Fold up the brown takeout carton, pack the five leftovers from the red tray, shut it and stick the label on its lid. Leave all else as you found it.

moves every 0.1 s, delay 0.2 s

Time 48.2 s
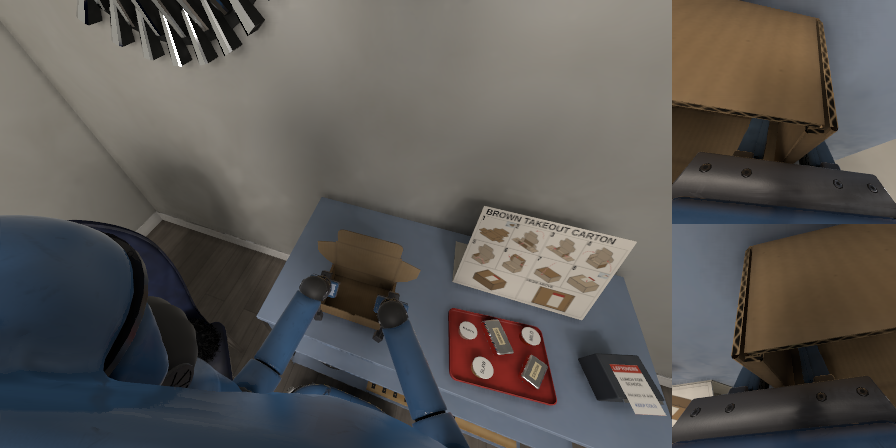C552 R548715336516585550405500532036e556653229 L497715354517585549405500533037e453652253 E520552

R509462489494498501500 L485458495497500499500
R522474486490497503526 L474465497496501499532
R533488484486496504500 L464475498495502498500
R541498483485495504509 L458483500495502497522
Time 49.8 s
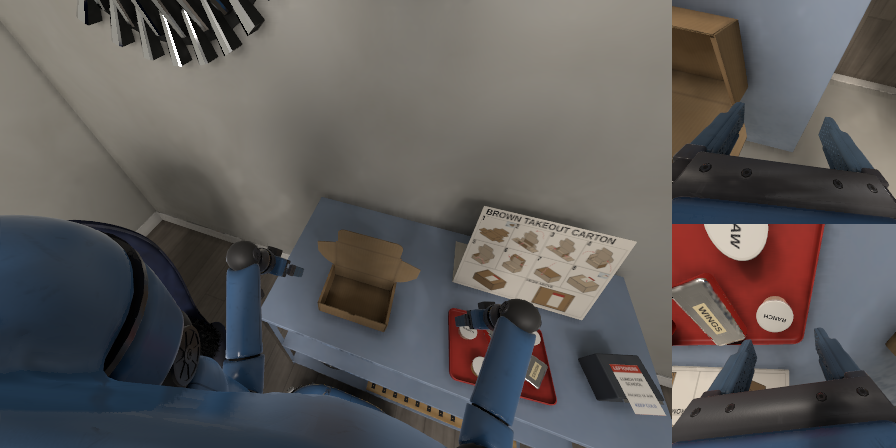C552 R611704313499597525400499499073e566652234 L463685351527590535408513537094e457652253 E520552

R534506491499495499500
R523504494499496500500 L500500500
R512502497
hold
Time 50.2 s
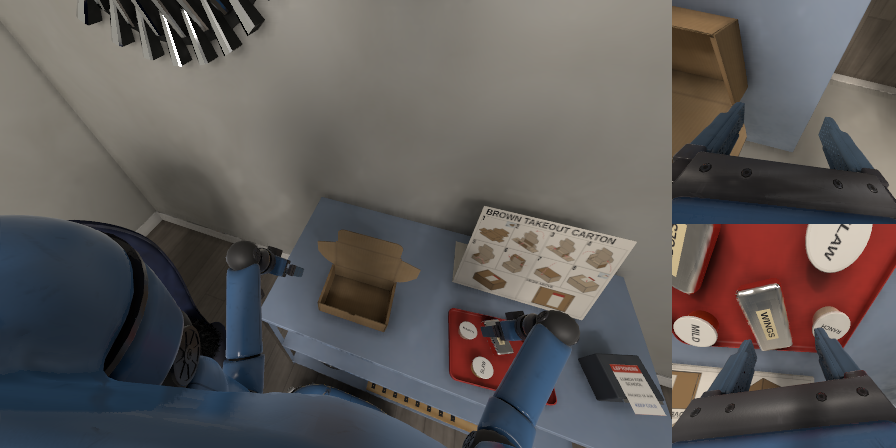C552 R628707309497597524401500490073e573650239 L463685351526590535408513537094e457652253 E520552

hold
hold
hold
hold
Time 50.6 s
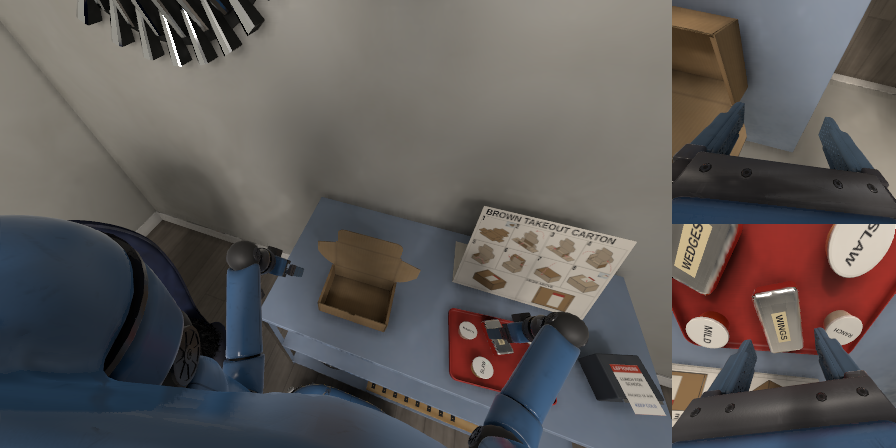C552 R630708308497597524401500489073e573650239 L464685351526590535408513537094e457652253 E520552

R500511500
R500521501
R499522501
R500518501
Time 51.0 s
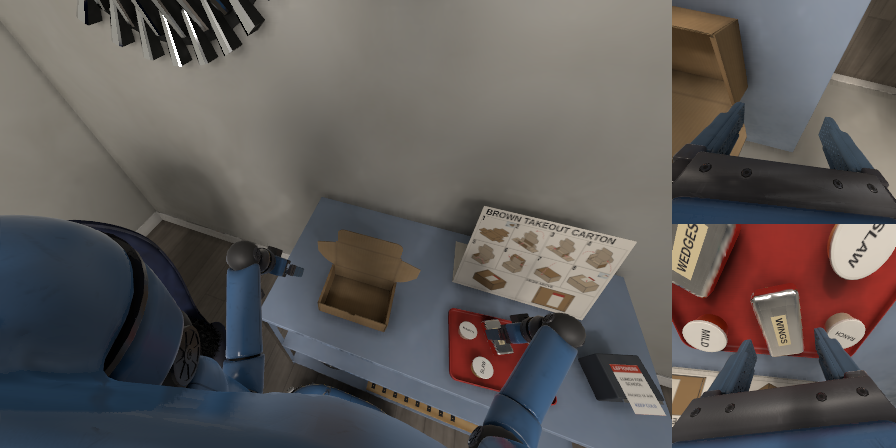C552 R629713308497597524401499489073e574650239 L463685351526590535408513537094e457652253 E520552

R500511500
hold
hold
R500500499500500500497
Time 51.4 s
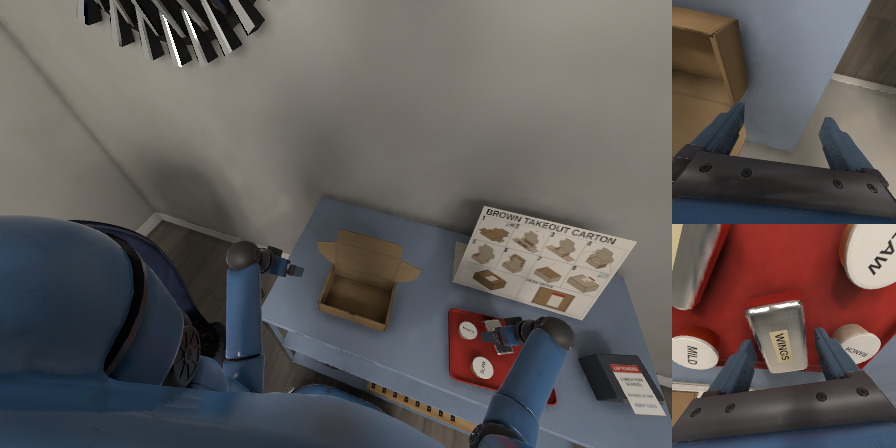C552 R629718309497597524401500489073e574650240 L463685351526590535408513537094e457652253 E520552

hold
hold
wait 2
R500499500500500500497
hold
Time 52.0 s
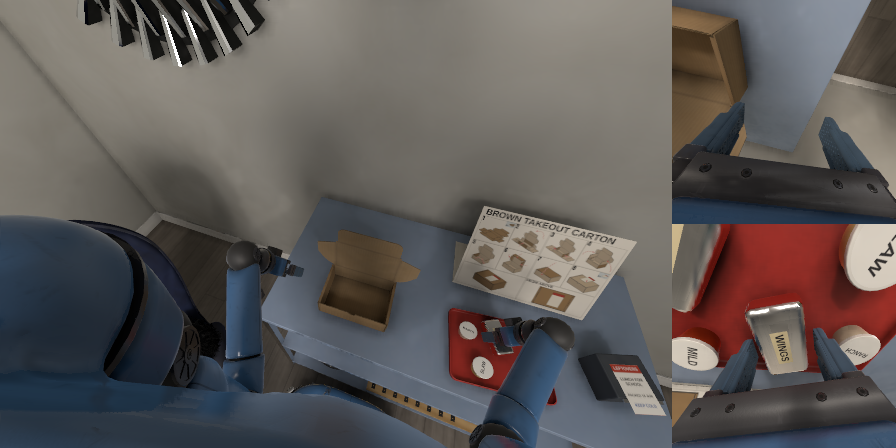C552 R629718308497597524401500489070e574650239 L463685351526590535408513537094e457652253 E520552

R500500500500500500497
hold
R500500500500500500497
hold
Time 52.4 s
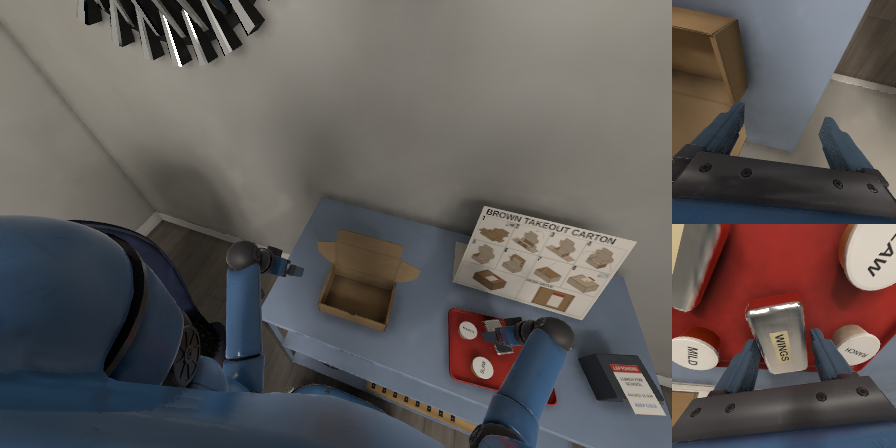C552 R629718308497597524401500489064e574650240 L463685351526590535408513537094e457652253 E520552

R500499500500500500497
hold
R500500500500500500497
hold
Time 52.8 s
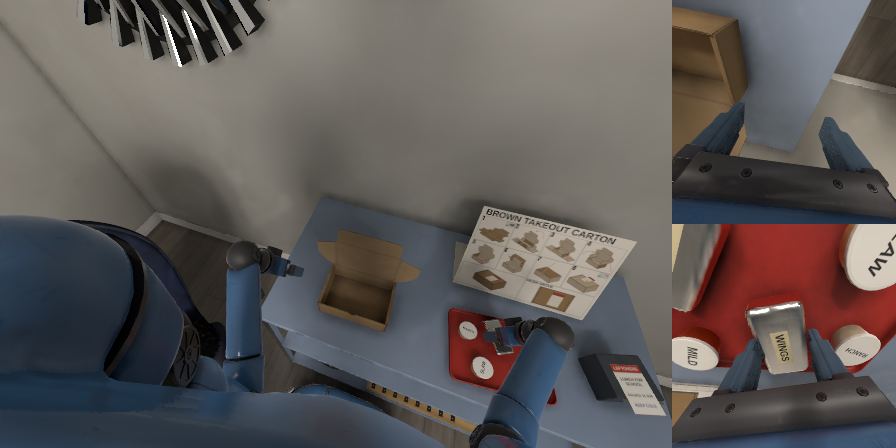C552 R630718308497597524401500489058e574650240 L463685351526590535408513537094e457652253 E520552

R499500500500500500497
hold
R500500500
hold
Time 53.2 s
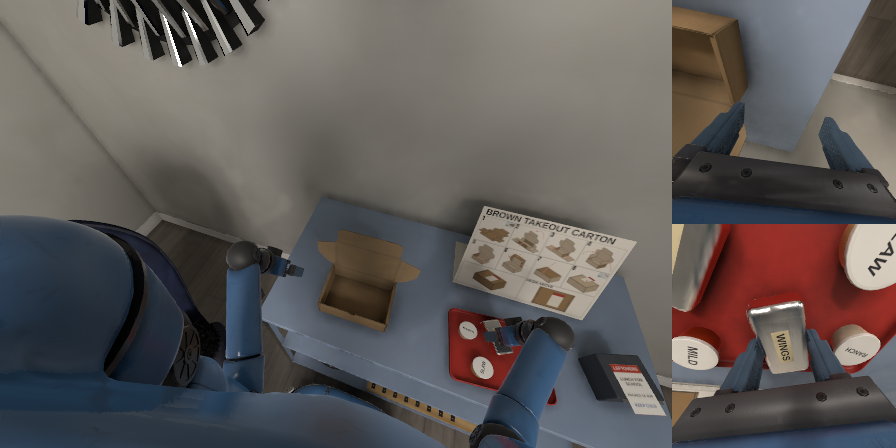C552 R629718309497597524401500489055e574650240 L464685351526590535408513537094e457652253 E520552

hold
R500486500
R499470500
R491461502500501500500
R481460505500503500500
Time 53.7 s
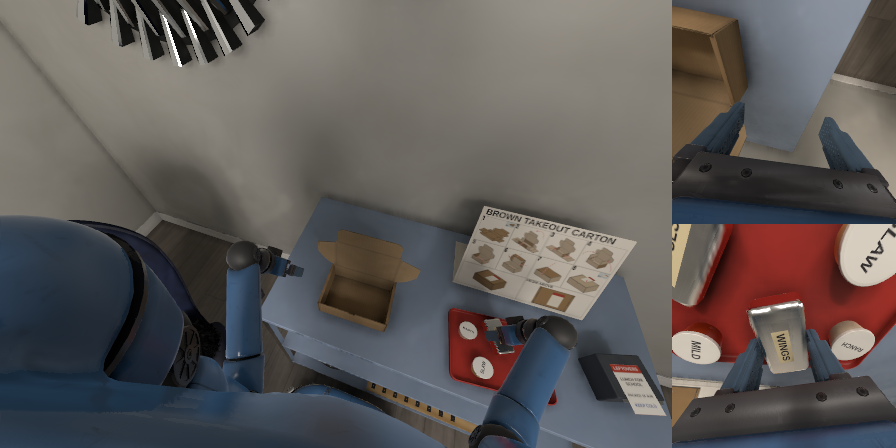C552 R629711308497597524401500489055e573650239 L463685351526590535408513537094e457652253 E520552

R466472509500505500500
R455487511500507500500
R450495512500508500500
R449496513501508500500
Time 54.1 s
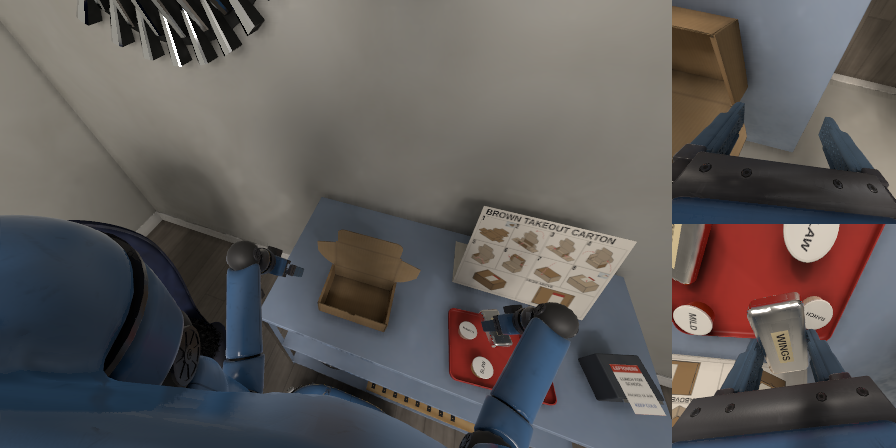C552 R616699312499597524400500497055e567652235 L463685351526590535408513537094e457652253 E520552

R450496513501508501500
R450496513500507501500
R450497512500507501500
R450497512500508500500
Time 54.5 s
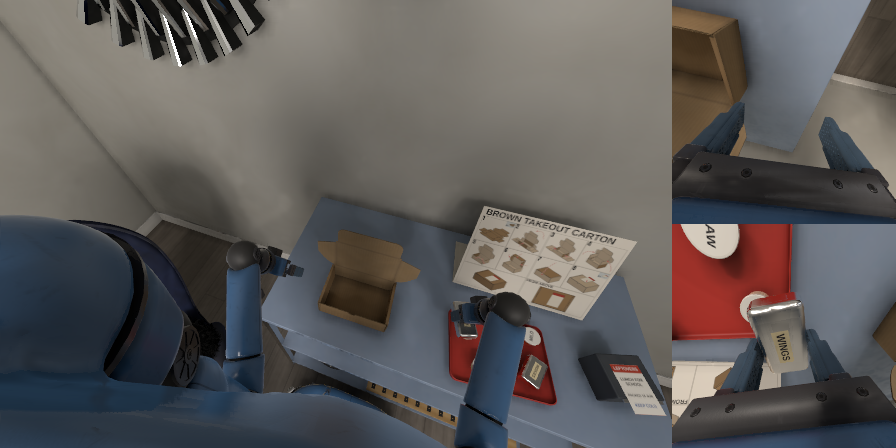C552 R593698317502597524400500509055e561652231 L463685351526590535408513537094e457652253 E520552

R450497513500508500500
R450497514500507501500
R450498516500505501500
R450499517500503501500
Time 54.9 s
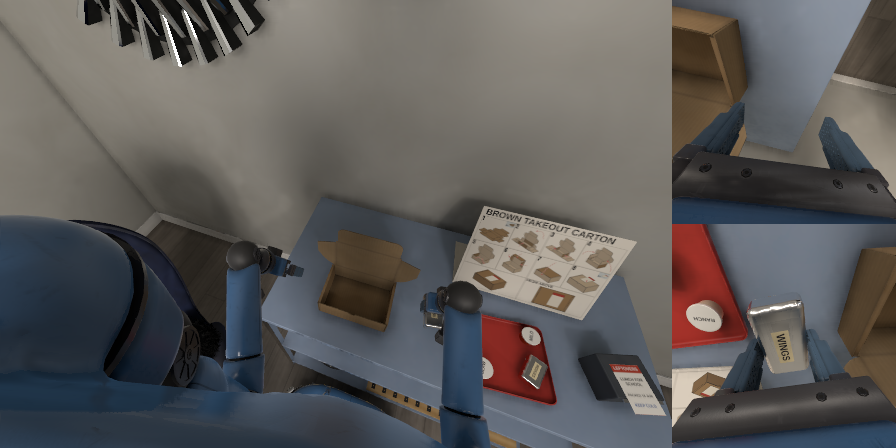C552 R568696324506597523402501522055e558652231 L464685351526590535408513537094e457652253 E520552

R451500518501502501500
R452501518501502501500
R451500519500502500500
R451500519500502500500
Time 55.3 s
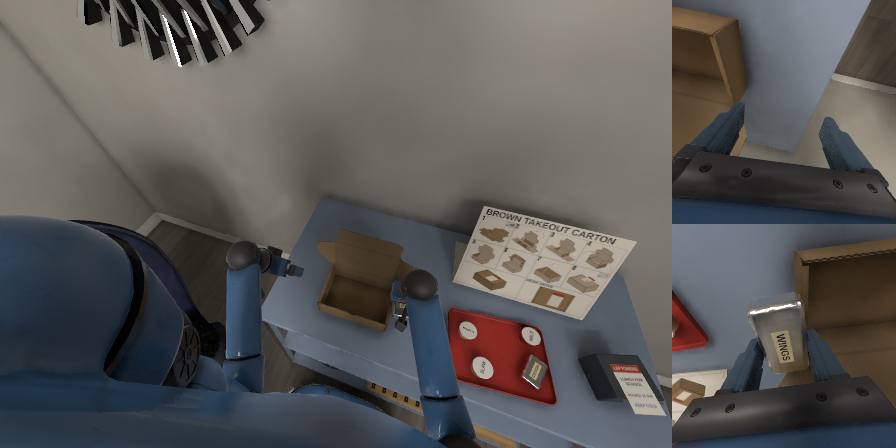C552 R546697332507597524403500526055e556652238 L463685351526590535408513537094e457652253 E520552

R451500519500502501500
R452500519500502501500
R452500519500502501500
R454500517500502501500
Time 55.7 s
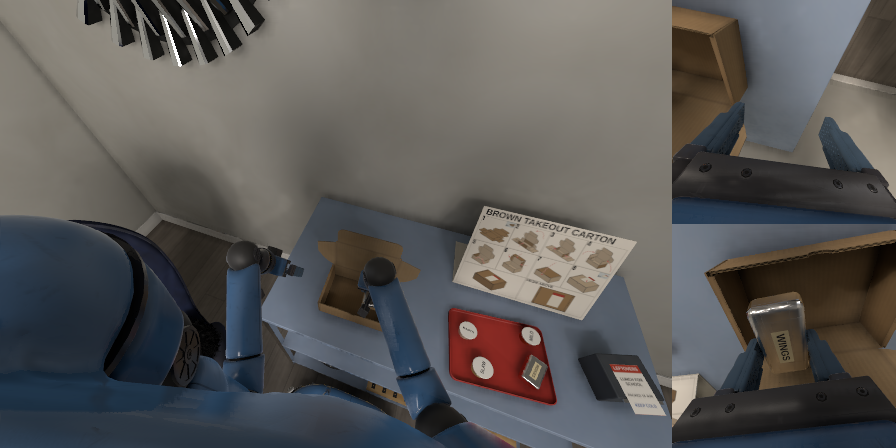C552 R525697340508597523404500529055e549648250 L464685351526590535408513537094e457652253 E520552

R464500513
R476500509500501500500
R488499504
hold
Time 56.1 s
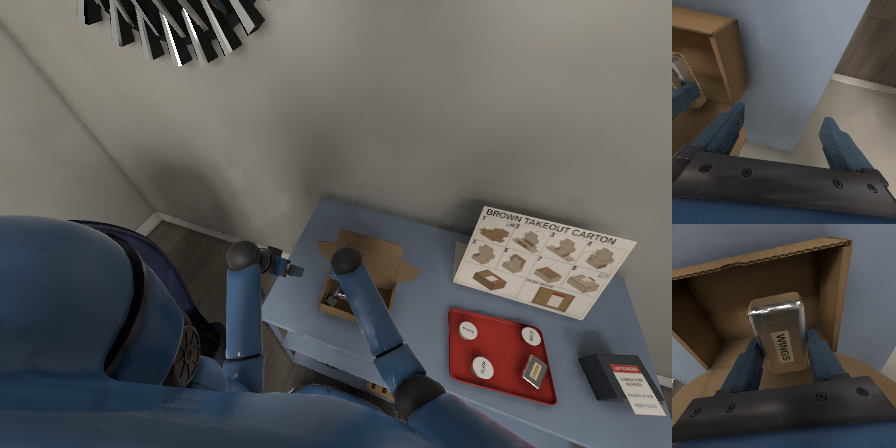C552 R511698345508597523405500532055e541644259 L464685351526590535408513537094e457652253 E520552

R501499500
hold
hold
hold
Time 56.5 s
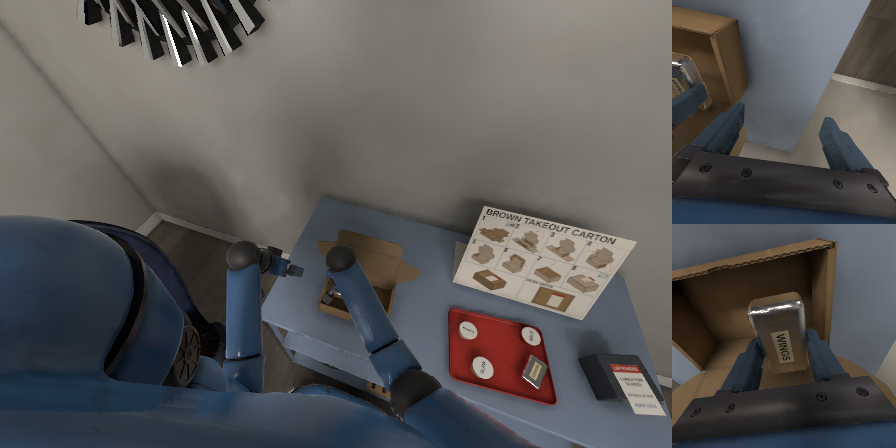C552 R510697346508597523405500532055e540643260 L463685351526590535408513537094e457652253 E520552

R500516500
R500533500
R500539500
R500536500
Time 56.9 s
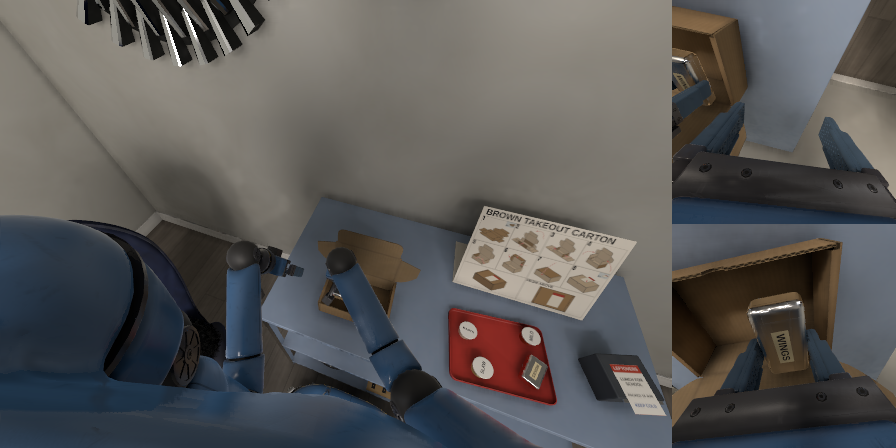C552 R510705346508597523405500532055e540643260 L464685351526590535408513537094e457652253 E520552

R500526499
R500516499501500500515
hold
R500501499
